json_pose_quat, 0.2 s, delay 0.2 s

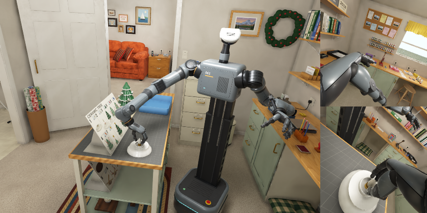R 591 -284 82, -1 0 -100, -48 88 1, 28, tips 17 25 123, 26 69 124, 6 69 125, -15 69 121. L 369 419 339, 83 -33 -46, -46 -86 -22, 96, tips 17 13 122, 29 -106 123, 6 -107 125, -18 -107 121. Base. Camera 1453 450 836, -75 -51 -41, -58 81 5
{"right": {"position": [0.591, -0.284, 0.082], "rotation": [0.005, 0.248, -0.969, -0.003], "gripper": 0.028, "thumb": [0.017, 0.025, 0.123], "index": [0.026, 0.069, 0.124], "middle": [0.006, 0.069, 0.125], "ring": [-0.015, 0.069, 0.121]}, "left": {"position": [0.369, 0.419, 0.339], "rotation": [0.032, 0.812, -0.266, 0.519], "gripper": 0.096, "thumb": [0.017, 0.013, 0.122], "index": [0.029, -0.106, 0.123], "middle": [0.006, -0.107, 0.125], "ring": [-0.018, -0.107, 0.121]}, "base": [0.000, 0.000, 0.000]}

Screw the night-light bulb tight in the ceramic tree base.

{"right": {"position": [0.592, -0.284, 0.080], "rotation": [0.005, 0.247, -0.969, -0.002], "gripper": 0.014, "thumb": [0.017, 0.032, 0.123], "index": [0.025, 0.063, 0.124], "middle": [0.006, 0.060, 0.125], "ring": [-0.014, 0.061, 0.121]}, "left": {"position": [0.369, 0.419, 0.338]}}
